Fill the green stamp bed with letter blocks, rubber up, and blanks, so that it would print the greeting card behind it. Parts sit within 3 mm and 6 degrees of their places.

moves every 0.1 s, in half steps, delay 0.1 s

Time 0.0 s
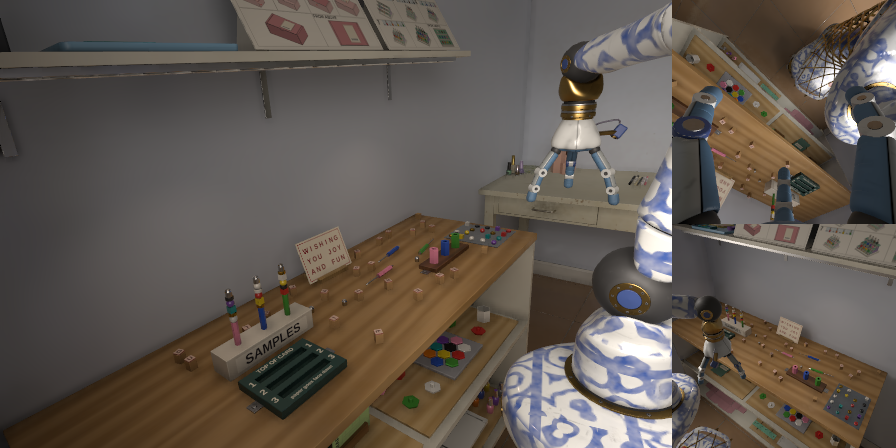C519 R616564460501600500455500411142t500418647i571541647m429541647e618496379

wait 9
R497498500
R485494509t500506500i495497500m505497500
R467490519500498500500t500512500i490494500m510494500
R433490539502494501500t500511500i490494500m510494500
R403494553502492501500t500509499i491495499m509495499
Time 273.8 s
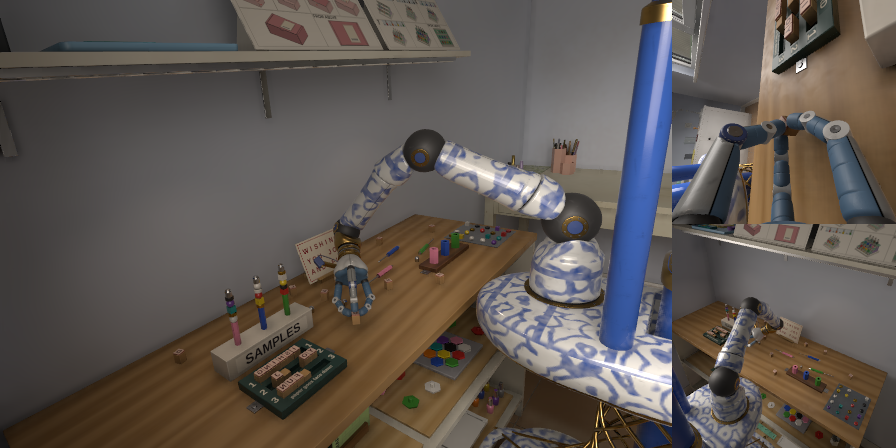C519 R499628466501546411500589546009t500493643i514504645m485504646e545542487

R500504500
hold
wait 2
R500502500
R500504500
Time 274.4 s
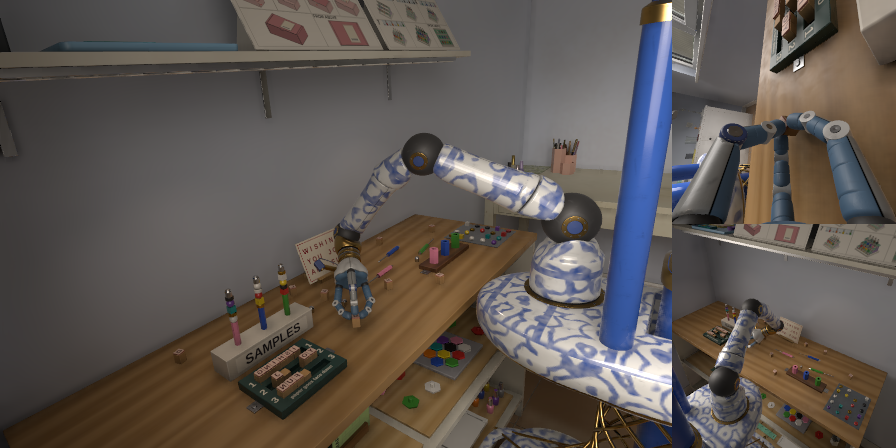C519 R499629466501546411500589546009t500493643i514504645m485504646e545542487

R500506500
R500506500
R500506500
R502506501
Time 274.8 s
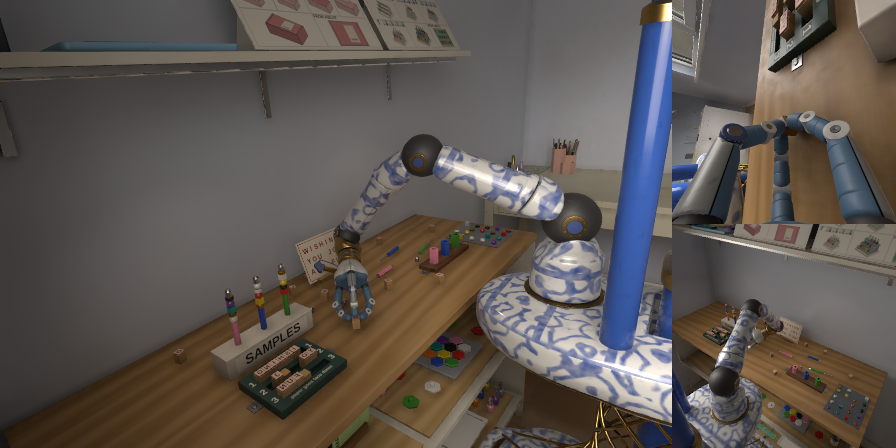C519 R499630466501546411500589546009t500493643i514504645m485504646e545543487

R502506501
R500504500
R500504500
R501504498
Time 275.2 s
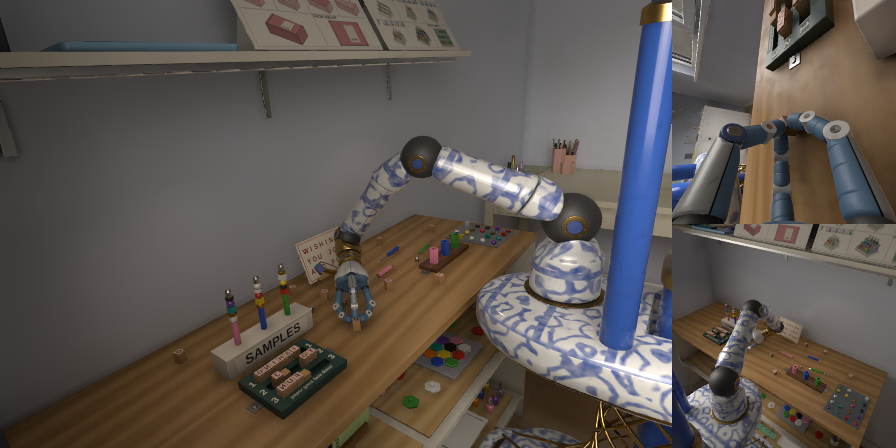C519 R499631466501546411500589546009t500493643i514504645m485504646e544544488

R500500500i489500496
Rt500501499
hold
Rm511498495
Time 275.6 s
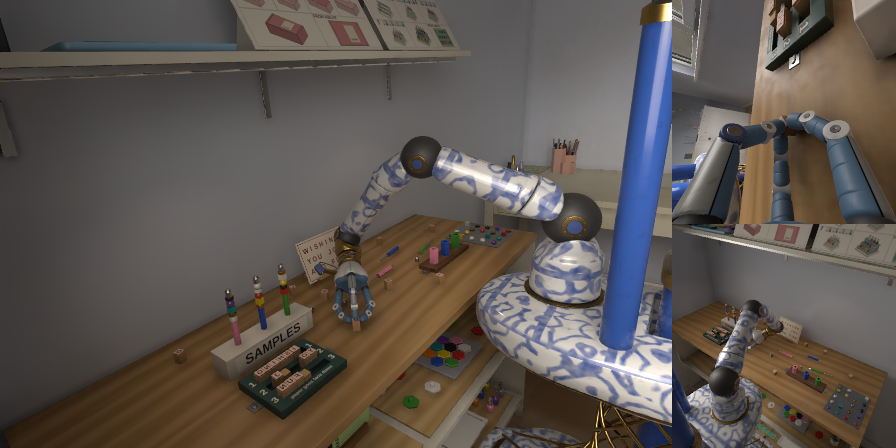C519 R499631466501546411500589546009t500493643i514504645m485504646e544544488

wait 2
Ri490498496
Ri495500498m505499498
Rt500499500i500501500m499500500
Ri501501500
Rt500498500i501501500m499501500
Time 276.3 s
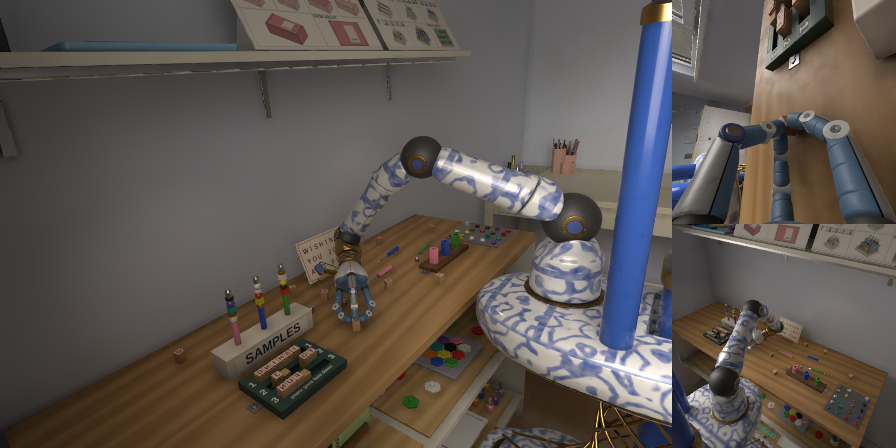C519 R499631466501546411500589546011t500492643i515504646m484504646e544544488

Rt500497500i502501500m499502500
Rt500496500i503502500m497502500
Rt500487502i508507500m493507500
Rt500483503i510509501m491509500
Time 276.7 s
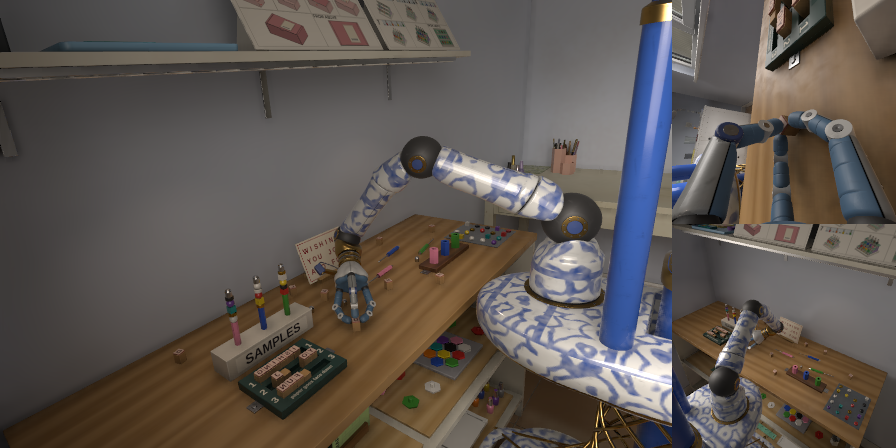C519 R499631466501546411500589546017t500489643i518505646m482506646e544544488

Rt500485503i507508501
Rt500491502i504505501m496505501
Rt500495501
hold
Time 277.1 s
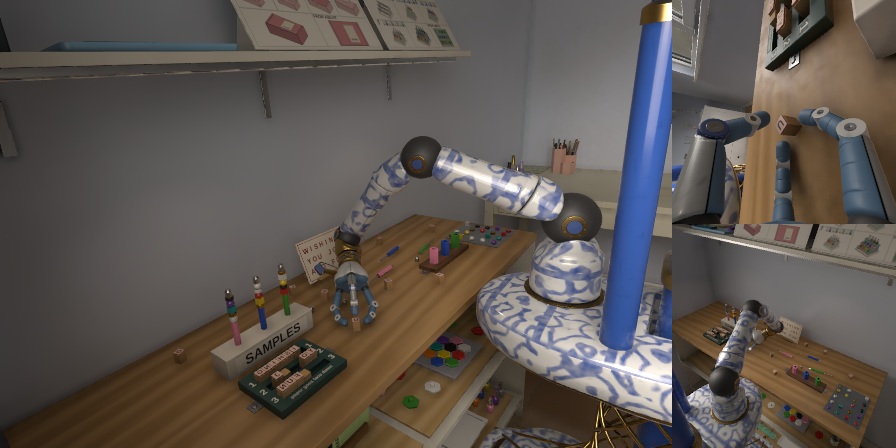C519 R499631466501546411500589546043t500471646i526514647m474514647e544544488

hold
hold
R502496504
R501494508
R501490518
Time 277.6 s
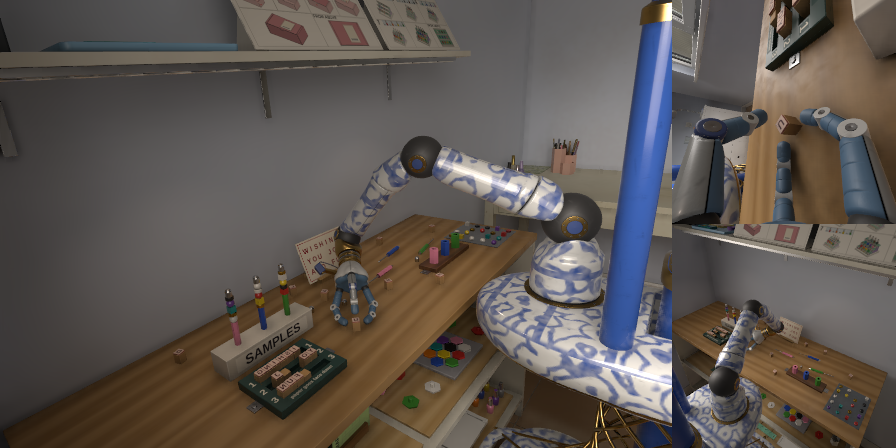C519 R499631467501546411500589546044t500470646i526514647m474515647e545544488

R499486527
R499482533
R501482531
R499484527
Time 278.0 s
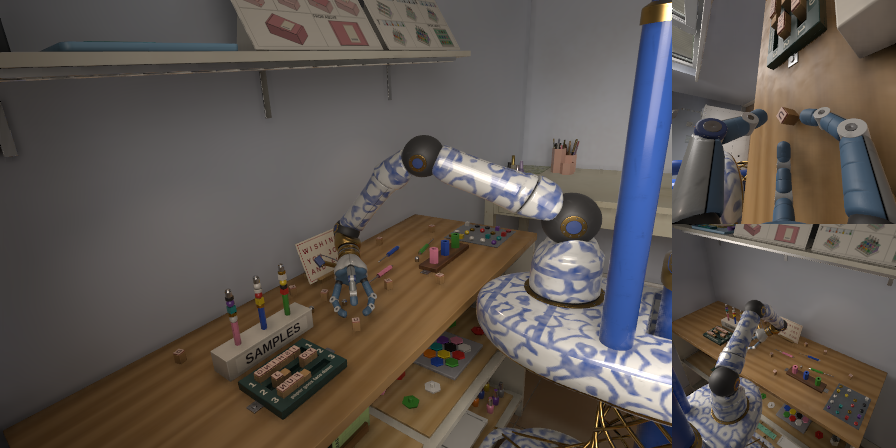C519 R499627473501546411500589546044t500470646i526514647m474515647e546544491

R499488520
R500494513
hold
hold
